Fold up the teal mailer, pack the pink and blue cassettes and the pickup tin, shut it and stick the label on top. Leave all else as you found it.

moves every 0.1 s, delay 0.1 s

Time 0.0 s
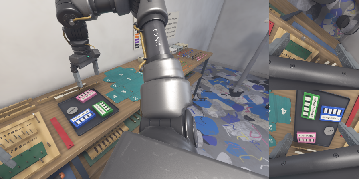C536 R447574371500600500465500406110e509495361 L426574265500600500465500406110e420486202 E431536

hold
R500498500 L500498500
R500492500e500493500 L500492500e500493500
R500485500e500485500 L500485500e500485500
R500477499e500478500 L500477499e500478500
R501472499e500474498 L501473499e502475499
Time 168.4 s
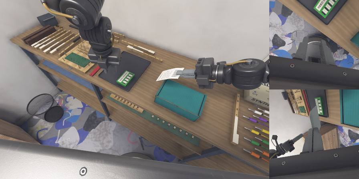C555 R546595337426550546542587473000e649549277 L474600343502599516599500488028e417500320 E507555

R499499500 B500500427
B500500430
B500500434
B500500439
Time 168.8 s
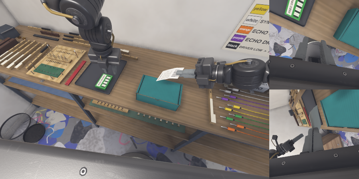C555 R546595337426550546542587473000e649549276 L474600343502599516599500488028e418500321 E507555

B500500445
R499500500 B500500450
B500500454
B500500460
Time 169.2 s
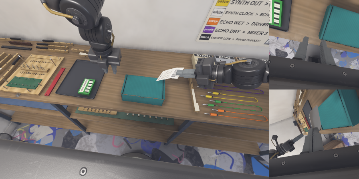C555 R546595337426550546542587473000e650549273 L474600343502599516599500488028e420500323 E507555

R499500500 L499500500 B500500467
B500500474
B500500480
B500500486
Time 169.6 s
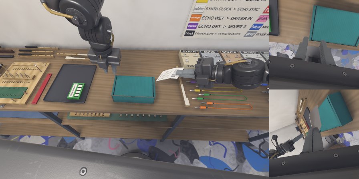C555 R546595337426550546542587473000e649549274 L474600343502599516599500488028e419500322 E507555

R498500500 L498500499 B500500492
hold
R499500500 L499500500
hold
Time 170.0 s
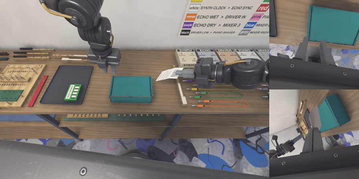C555 R546595337426550546542587473000e650549273 L474600343502599516599500488028e420500323 E507555

hold
hold
R480507505500493501500 L493514505499497500500
R460515510501486502500 L486529511499495500500
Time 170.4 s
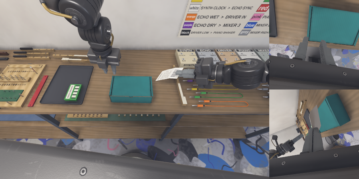C555 R546595337426550546542587474000e650549273 L474600343502599516599500488028e420500323 E507555

R447521514501482502500 L480540516498493500500
R446521516501482502500e462514548 L480538517498493500500
R447520513500483502500 L487525510
R449519511501483502500
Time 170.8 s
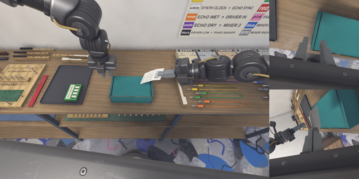C555 R526603342416547527544588485000e639554288 L467614348500599513600500497028e417510327 E507555

R450519510501483502500
R452519511501483502500
R464523510501486502500
R478526507501491501500
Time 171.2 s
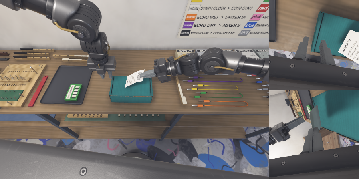C555 R506611347411545507544590496000e621560305 L466615349500599514600500497028e416512329 E507555

R495529503500496501500
R505529500e495514500
R510527499500500500500
R507522500
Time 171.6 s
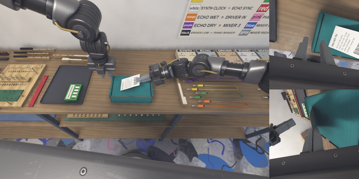C555 R504621348410543502543590499000e614567309 L466615349500599514600500497028e417512328 E507555

R503519500
R501516500
R500510499
hold
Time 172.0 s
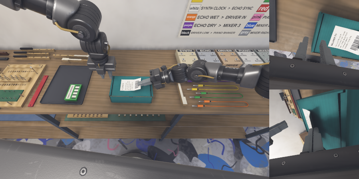C555 R506630348410544502544590499000e613571308 L466615349500599514600500497028e417512328 E507555

hold
hold
hold
hold
R501499500
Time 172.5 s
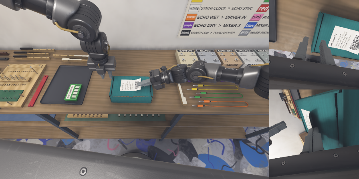C555 R506630348410544502544590499000e613572308 L466615349500599514600500497028e417512328 E507555

hold
hold
hold
L515507499
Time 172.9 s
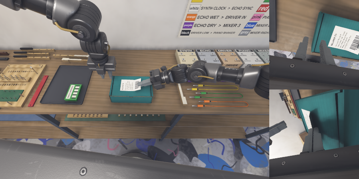C555 R506630348410544502544590499000e613572308 L466615349500599514600500497028e417512328 E507555

L530515499
L540520499e541514512
L540520499e541512509
L537519499e537515508
